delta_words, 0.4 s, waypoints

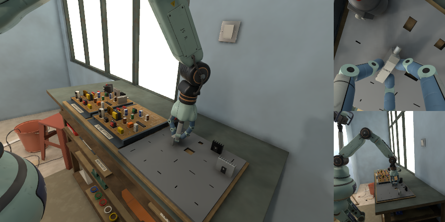R 76 339 514, -7 99 7, 72 10 -68, 22, tips 0 -19 147, 15 10 147, -16 10 147. Base. Camera 1197, 4 42 91, 100 -9 0

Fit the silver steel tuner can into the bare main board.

R right 0 cw 1 close 7t500504498i495496498m503498498 B499500500
